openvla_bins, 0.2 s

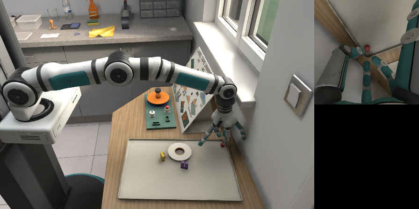R 293 143 1053, 12 82 56, -8 -55 83, 25, tips 0 -20 146, 111 -36 131, 12 17 147, -12 17 146, -83 -21 148. Base. Camera 820, -2 -80 -60

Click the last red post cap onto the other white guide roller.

130 136 133 128 125 126 40 128 128 128 128 128 128 128 128 128 128 128 128 128 127 128 128 128 128
